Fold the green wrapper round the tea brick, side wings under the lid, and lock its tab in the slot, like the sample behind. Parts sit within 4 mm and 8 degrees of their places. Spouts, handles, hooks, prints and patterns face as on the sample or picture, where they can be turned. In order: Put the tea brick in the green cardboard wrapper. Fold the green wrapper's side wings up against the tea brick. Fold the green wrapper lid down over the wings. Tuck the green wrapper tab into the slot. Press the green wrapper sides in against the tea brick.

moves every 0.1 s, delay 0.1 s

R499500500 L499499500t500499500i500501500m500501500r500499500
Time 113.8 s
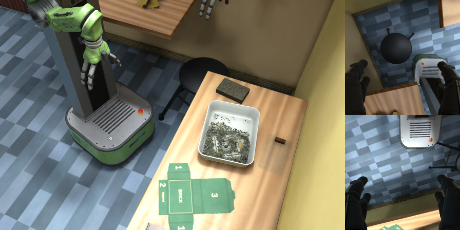C553 R431734475500600500564500577126t518426647i518574647m482574647r482426647e377699522 L546734578500600500436500423126t518574647i518426647m482426647r482574647e474699588

R500500499t500506500i500494500m500494500r500506500 L499499498500504500500t500494500i500506500m500506500r500494500
R502500498t500512500i500489500m500489500r500511500 L500499494500510500500t500488500i500512500m500512500r500488500
R505500496t500511500i500489500m500489500r500511500 L502499488500520500500t500489500i500511500m500511500r500489500
R510500493t500509499i500490499m500490499r500510499 L504499481500531500500t500491500i500510500m500510500r500490500
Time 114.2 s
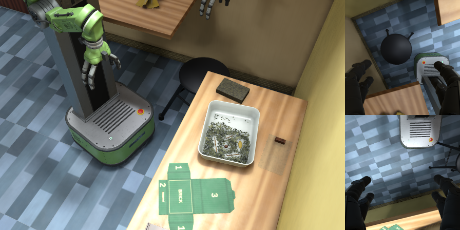C553 R433734474500600500564500577110t518437647i518563647m482563647r482437647e378699520 L546734575500600500425500434110t518563647i518437647m482437647r482563647e475698587

R515500491t500506500i500489500m500489500r500511500 L506499473500538500500t500494500i500504500m500504500r500496500
R520500490499500499500t500505500i500489500m500489500r500511500 L507499465500542500500t500499500i500501500m500501500r500499500
R524499491t500505500i500488500m500488500r500512500 L509498459499544499500t500497501i500515501m500515501r500485501
R527498492t500507500i500490500m500490500r500510500 L509498456499545499500t500503500i500502500m500502500r500498500
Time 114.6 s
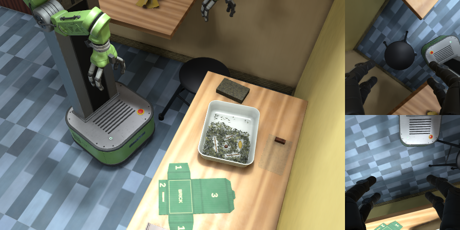C553 R441734470500600500564500577089t518445647i518550647m482550647r482450647e385700515 L549734561500600500401500487098t518558647i518444647m482444647r482556647e480696582

R529497495t500508500i500496500m500496500r500504500 L510498454500545500500t500499500i500502500m500502500r500498500e515488481
R530496499t500508500i500496500m500496500r500504500 L510498454500544500500t500499499i500494499m500494499r500506499
R530495502t500499500i500498500m500498500r500502500 L510498454499544500500
R530495505501500500500t500506500i500484498m500484498r500516498 L510498454499544499500
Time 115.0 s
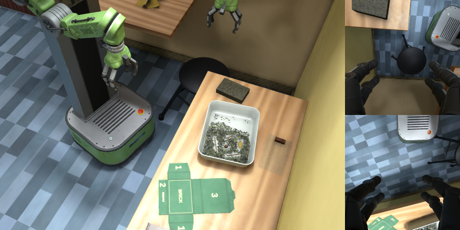C553 R454733468500600499564501577075t518453647i518544647m482544647r482456647e394699509 L554734542499600501414499550097t518557647i518444647m482444647r482556647e487690573

R529495507t500501500i500499500m500499500r500501500 L510497453499544499500
R529495508500500499500t500505500 L510498453499544500500
R528495509 L510498454499544500500
R528496510 L510498454499544499500
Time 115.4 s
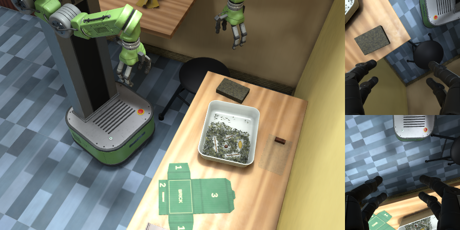C553 R467731472499600500564500577069t518457647i518542647m482542647r482458647e403696505 L559733522499600501461499592097t518557647i518443647m482443647r482557647e495684562

R526496511 L509498456499544499500
R524496512 L509498459499545499500
R521496511 L508497463499542499500e516485475
R518496510e510498498 L507497468499538499500e514490477
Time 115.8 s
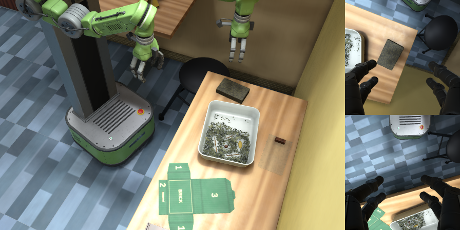C553 R478730476500600500564500577069t518457647i518542647m482542647r482458647e411695504 L563733504500600501524499597097t518557647i518443647m482443647r482557647e501676550

R514497508 L505498475499529500500
R512497507 L504498480499519500500
R508497505 L503498485499510499500
R505498504 L501499490
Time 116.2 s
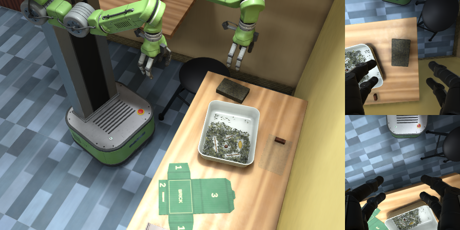C553 R483729479500600500564500577069t518457647i518542647m482542647r482458647e415694504 L565732494500600500553500585097t518557647i518443647m482443647r482557647e505671543

L500499495
L499499499
hold
hold
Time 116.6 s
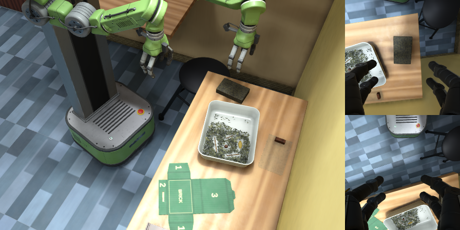C553 R484729479500600500564500577069t518457647i518542647m482542647r482458647e416694504 L566732493500600500553500584097t518557647i518443647m482443647r482557647e506671542

R499500501
hold
hold
R499499500e502499499 L497499502e501504499
Re500496499 Le501503500
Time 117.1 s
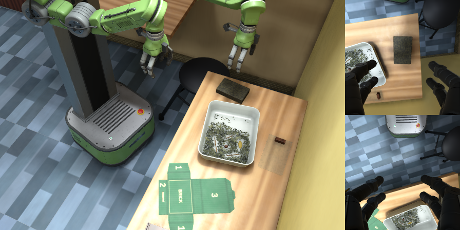C553 R484729479500600500564500577069t518457647i518542647m482542647r482457647e416694504 L565732493500600500553500585097t518557647i518443647m482443647r482557647e506672543

hold
hold
hold
hold
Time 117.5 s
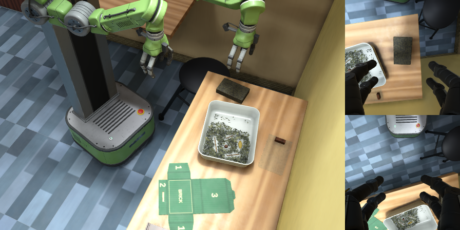C553 R484729479500600500564500577069t518457647i518542647m482542647r482457647e416693504 L565732493500600500553500585097t518557647i518443647m482443647r482557647e505672543

R499504501e502505499 L499503501e502504499
R499510501e502512499 L499509501e502511499
R499517500e502519499 L498517501e502518499
R499522500e502524499 L499522501e501522499
R499528500e501528499 L498527501e501526499
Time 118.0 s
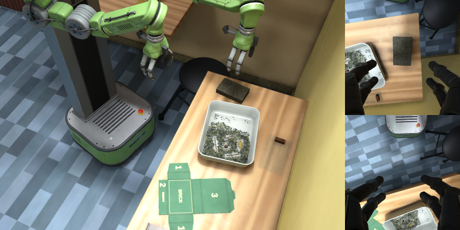C553 R484735479500600500564500577069t518457647i518542647m482542647r482457647e416700504 L565738493500600500553500585097t518557647i518443647m482443647r482557647e505679543

R499530500e501529499 L498529501e501527499
R499527500e501527499 L498527501e502525499
R498523501e501524499 L499523501e502522499
R499521501e502523499 L499521501e502521499
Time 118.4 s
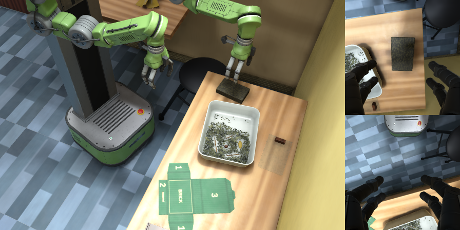C553 R484747479500600500564500577069t518457647i518542647m482542647r482457647e416712504 L565750493500600500553500585097t518557647i518443647m482443647r482557647e505690543

R499521501e502523499 L498521501e502522499
R499522500e502523499 L498522501e501522499
R499522500e501522499 L499521500e502521498
R499520500e501521499 L499520501e502521498
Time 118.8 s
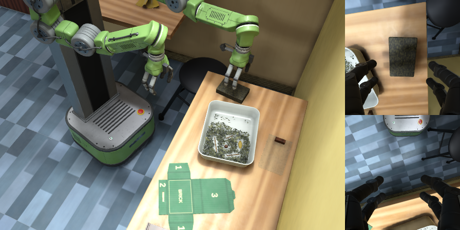C553 R484756479500600500564500577069t518457647i518542647m482542647r482457647e416721504 L565760493500600500553500585097t518557647i518443647m482443647r482557647e506700543

R499516501e502518499 L498515501e501519499
R499509501e502511499 L498508501e502512498
hold
hold
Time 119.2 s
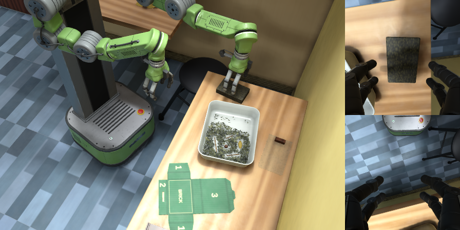C553 R484762479500600500564500577069t518457647i518542647m482542647r482457647e416726504 L565765493500600500553500585097t518557647i518443647m482443647r482557647e506705543

hold
hold
L499500501
L499501501
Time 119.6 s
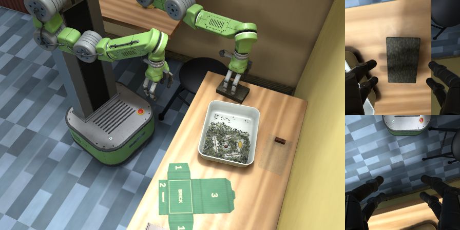C553 R484762479500600500564500577069t518457647i518542647m482542647r482457647e416726504 L565765493500600500553500585097t518557647i518443647m482443647r482557647e506705543

L497503502
L496507503
L497513502
L498518502
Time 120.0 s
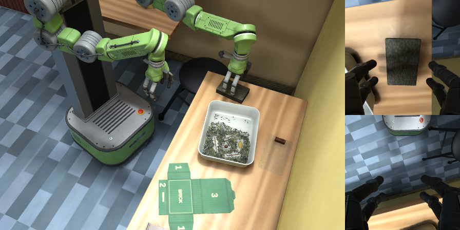C553 R484762479500600500564500577069t518457647i518542647m482542647r482457647e416726504 L565768494500600500553500585097t518557647i518443647m482443647r482557647e505708543

L498520502
L498519501
L499517501500500500500
L499513501
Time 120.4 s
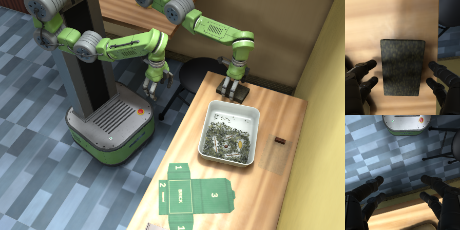C553 R484762479500600500564500577069t518457647i518542647m482542647r482457647e416726504 L564777494500600500553500585097t518557647i518443647m482443647r482557647e505711543

L498508501
L498504500
hold
hold
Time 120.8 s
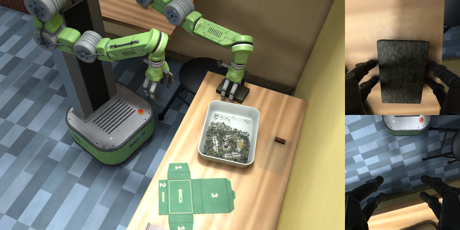C553 R484762479500600500564500577069t518457647i518542647m482542647r482457647e416726504 L564779494500600500553500585097t518557647i518443647m482443647r482557647e505712543

L499499501
hold
Lt500492500i500505500m500505500r500495500
hold
Lt500495500i500505500m500505500r500495500
Li500505500m500505500r500495500
Lt500501500i500505500m500505500r500495500
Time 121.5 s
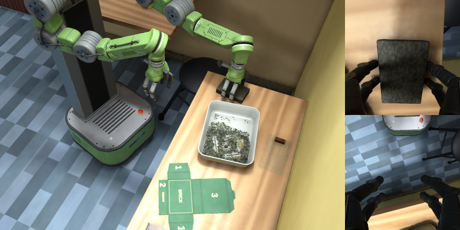C553 R484762479500600500564500577069t518457647i518542647m482542647r482457647e416726504 L564779494500600500553500585085t518549647i518448647m482448647r482552647e505712543

Lt500499500i500505500m500505500r500495500
Lt500498500i500505500m500505500r500495500
Lt500497500i500505500m500505500r500495500
Lt500497500i500501500m500501500r500499500
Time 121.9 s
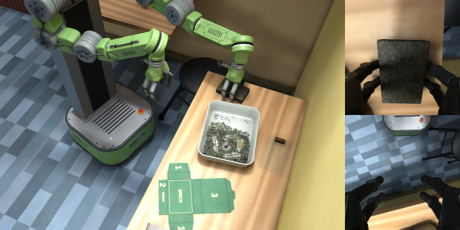C553 R484762479500600500564500577069t518457647i518542647m482542647r482457647e416726504 L564779494500600500553500585079t518548647i518453647m482453647r482547647e505712543

Lt500496500
Lt500499500i500504500m500504500r500496500
Lt500496500i500511500m500511500r500490500
Lt500494500i500513500m500513500r500488500
hold
L499497501i500510499m500510499
L499493501r500488499
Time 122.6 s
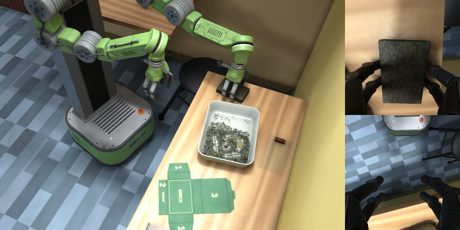C553 R484762479500600500564500577069t518457647i518542647m482542647r482457647e416726504 L564779494500600500553500585074t518547647i518456647m482456647r482546647e505712543

L499487501
L498479501
L498472501
L498469501
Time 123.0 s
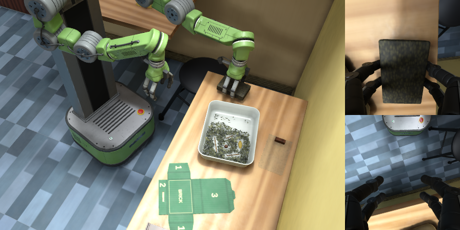C553 R484762479500600500564500577069t518457647i518542647m482542647r482457647e416726504 L565772494500600500553500585074t518546647i518456647m482456647r482546647e505710543

L495470502500501500500
L489475504500503500500
L481482507500509500500
L473488510501519501500
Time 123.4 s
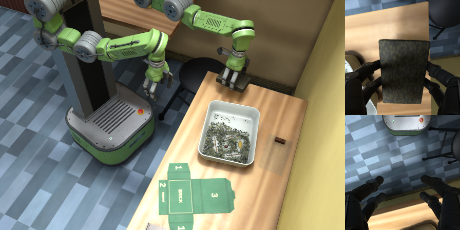C553 R484762479500600500564500577069t518457647i518542647m482542647r482457647e416726504 L561762495500600499558500581074t518546647i518456647m482456647r482546647e502708545

L467492512501528501500
L465495513500534500500
L464497513500536500500
L465498512501536501500
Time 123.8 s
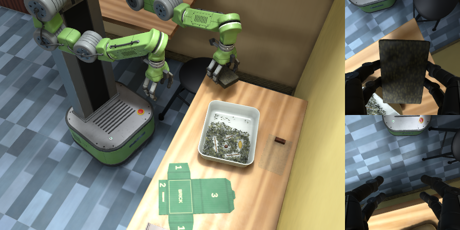C553 R484762479500600500564500577069t518457647i518542647m482542647r482457647e416726504 L547759500501600499588500548074t518546647i518456647m482456647r482546647e491712552

L465500512501536501500
L466501512501536501500
L466501513501536500500e476507516
L465501513501537500500e477511515
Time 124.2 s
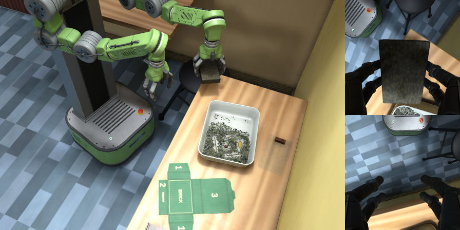C553 R484762479500600500564500577069t518457647i518542647m482542647r482457647e416726504 L533760505500600500600500498074t518546647i518456647m482456647r482546647e480714559

L465502512501537501500e478513514
Re501500499 L467501511501536501500e480513514
L470501510500533501500
L475501509500527500500
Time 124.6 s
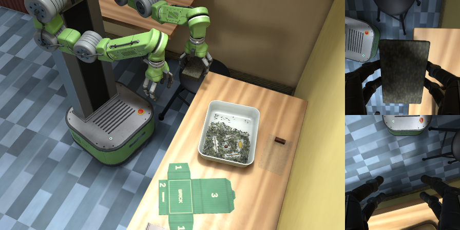C553 R484762479500600500564500577069t518457647i518542647m482542647r482457647e416726504 L520760510500600500586500450074t518546647i518456647m482456647r482546647e470719565

L481501507501518500500
L487501505501509501500
L492500503
hold
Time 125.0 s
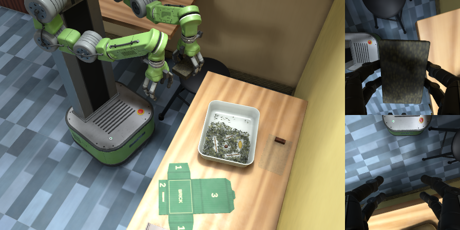C553 R484762479500600500564500577069t518457647i518542647m482542647r482457647e416726504 L514761512500600500577500436074t518546647i518456647m482456647r482546647e467722568

hold
hold
B500499501
B501495503
B503489506
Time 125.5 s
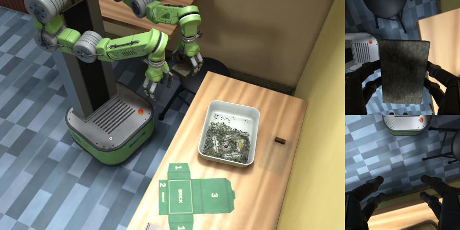C553 R484762479500600500564500577069t518457647i518542647m482542647r482457647e416726503 L514761512499600500577500436074t518546647i518456647m482456647r482546647e467722568

B505483510
B506477513
B507471517
B509466520
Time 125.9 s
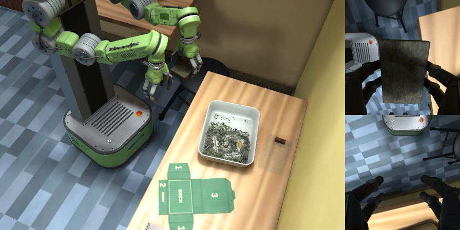C553 R484762475500600500561500579069t518457647i518542647m482542647r482457647e414726496 L512761508499600500579501438074t518546647i518456647m482456647r482546647e463722561

B511461524
B512456526
B513450530
B515446532
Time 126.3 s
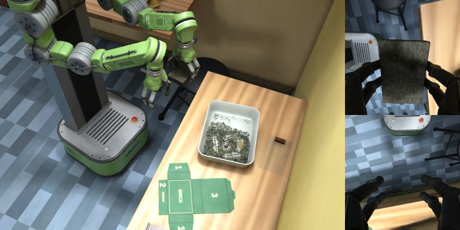C553 R483762465500600500556500583069t518457647i518542647m482542647r482457647e412726480 L509761501499600500583500444074t518546647i518456647m482456647r482546647e455722549

B516442534
B517439536
B518436539
B519434540
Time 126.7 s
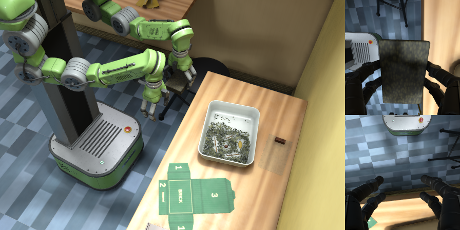C553 R482762450500600500547500588069t518457647i518542647m482542647r482457647e411726457 L505761488499600500588500453074t518546647i518456647m482456647r482546647e446722531

B520431541
B521429542
B521428543
B521427544
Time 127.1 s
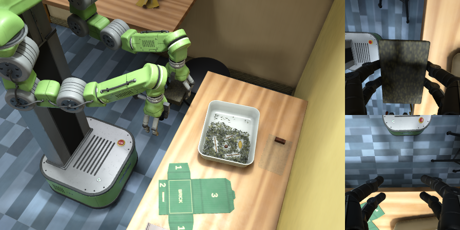C553 R485762433500600500536500593069t518457647i518542647m482542647r482457647e413726431 L502761473500600500593500464074t518546647i518456647m482456647r482546647e439722508

B521426544
B521427544
B521428543
B521429543
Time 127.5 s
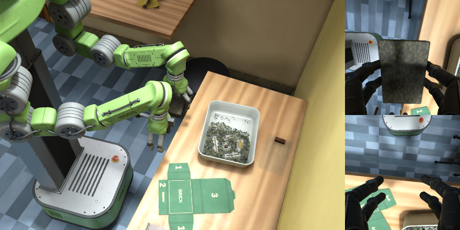C553 R489762415500600500523500597069t518457647i518542647m482542647r482457647e418726404 L501761457500600500597500476074t518546647i518456647m482456647r482546647e434722484

B520431541
B519434540
B518436539
B517439537
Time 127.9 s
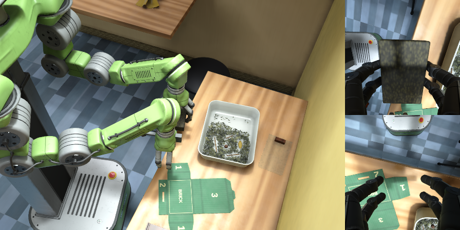C553 R495762399500600500511500599069t518457647i518542647m482542647r482457647e426726380 L502761443500600500599500488074t518546647i518456647m482456647r482546647e432722461

B516442534
B515446532
B514450529
B512455527
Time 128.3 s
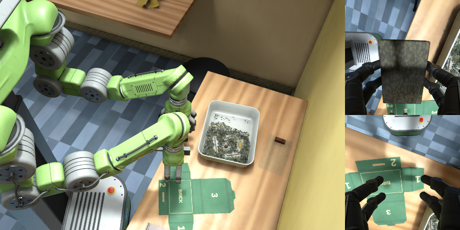C553 R501762386500600500502500600069t518457647i518542647m482542647r482457647e434726361 L504761430500600500600500498074t518546647i518456647m482456647r482546647e433722443

B511460524
B509466521
B508471517
B506477514
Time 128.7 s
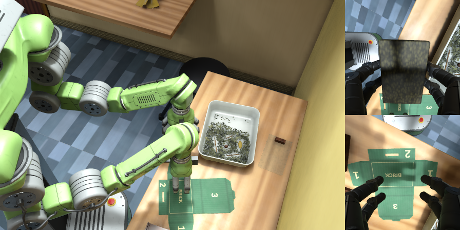C553 R507762378500600500495500600069t518457647i518542647m482542647r482457647e440726349 L506761422499600500600501505074t518546647i518456647m482456647r482546647e434722431

B504483510
B502489507
B501494503
hold
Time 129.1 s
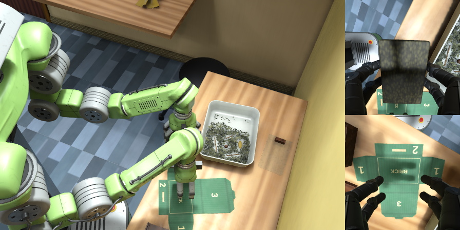C553 R509762375500600500492500600069t518457647i518542647m482542647r482457647e443726345 L507761419499600500600501508074t518546647i518456647m482456647r482546647e434722427

hold
R498504499
R496510497500501500500
R494518495
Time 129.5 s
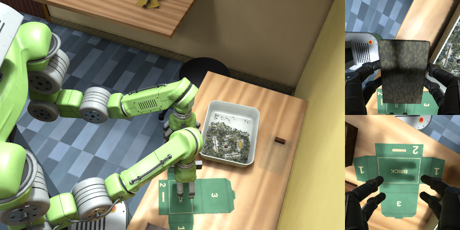C553 R508763375500600500492500600069t518457647i518542647m482542647r482457647e442728345 L507761420500600500600500508074t518546647i518456647m482456647r482546647e434722427

R493523494500502500500e492515495
R494526495e491513495
R495525496500502500500e492510496
R496521498
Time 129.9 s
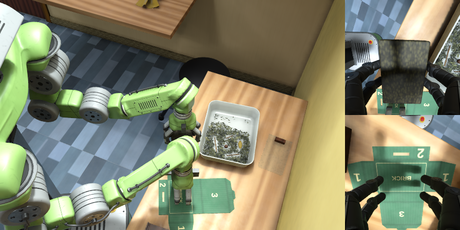C553 R506773373500600500494500600069t518457647i518542647m482542647r482457647e438734343 L507761419499600500600501508074t518546647i518456647m482456647r482546647e434723427

R498517499500502499500
R499512499
R498508500
R498504501
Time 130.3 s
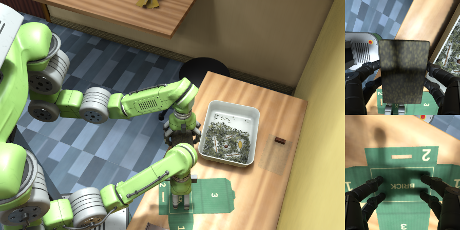C553 R506779373501600500497500600069t518457647i518542647m482542647r482457647e437737342 L507761419500600500600500508074t518546647i518456647m482456647r482546647e434723427

R498504504500499501500
R498504509m500501500
R498504513500498501500i500503500
R498504515m500502500r500504500
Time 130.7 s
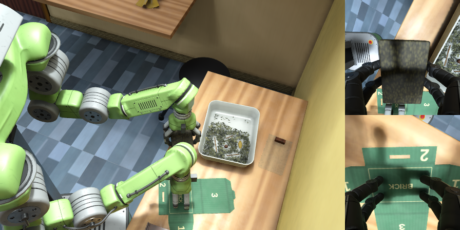C553 R506779375501600500496500600067t518457647i518540646m482541646r482453646e438737344 L507761419500600500600500508074t518546647i518456647m482456647r482546647e435723427

R498504514500498500500i500505500m500503500r500505500
R497504512i500505501r500507501
R497504508500499501500
R498504504r500506501
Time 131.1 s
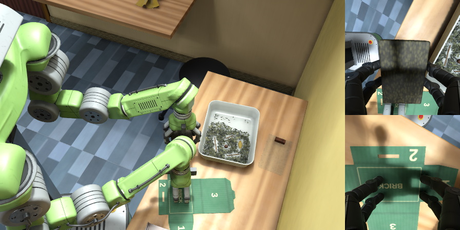C553 R506780380501600500494500600067t518457647i518540646m482543646r482455646e439737346 L507761419500600500600500508074t518546647i518456647m482456647r482546647e435723427

Ri500507501m500502500r500507500
Ri500508501r500508500
Ri500509501r500508500
R498503502t500497500i500513501m500504501r500505501
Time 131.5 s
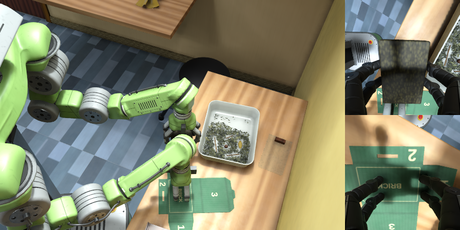C553 R506779380501600500493500600066t518457647i518539646m482544646r482455646e439737346 L507761419500600500600500508074t518546647i518456647m482456647r482546647e435723427

R498498501t500492500i500520500m500510500r500498501
R498493498t500487500i500528498m500513500r500489501
R499490492500501500500t500484500i500524498m500515500r500480500
R499490486500502500500t500485500i500513499m500516500r500478499
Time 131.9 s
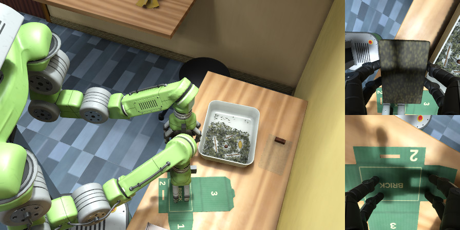C553 R505777379500600500494500600106t518444647i518565646m482557647r482447648e439735345 L507761420499600500600501508074t518546647i518456647m482456647r482546647e435723427

R499495484500503500500t500483500i500509501m500516500r500480499
R500498485m500511500r500487499
R499500491i500502501
hold
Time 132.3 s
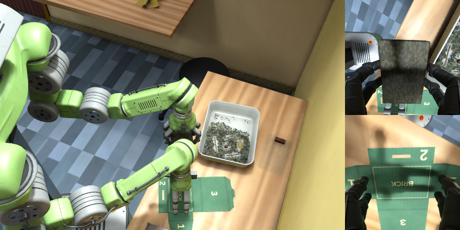C553 R505776373500600500496500600126t518427647i518575646m482574647r482426647e438735343 L507761419500600500600500508074t518546647i518456647m482456647r482546647e434723427

Rt500499500
hold
R499499500
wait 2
R499499499
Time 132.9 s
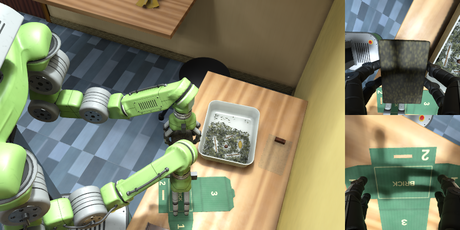C553 R505776373500600500496500600126t518426647i518574647m482574647r482426647e438735343 L507761419500600500600501508074t518546647i518456647m482456647r482546647e434723427

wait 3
R499499500t500495497i500505498m500506497r500495498
hold
Ri500504498
Rr500498499
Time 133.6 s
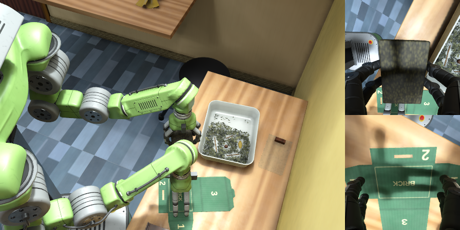C553 R505776373500600500496500600126t518421644i518579644m482579644r482421644e438735343 L507761419500600500600500508074t518546647i518456647m482456647r482546647e434723427

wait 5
R499504500
R499509500
R499510500
R499508500
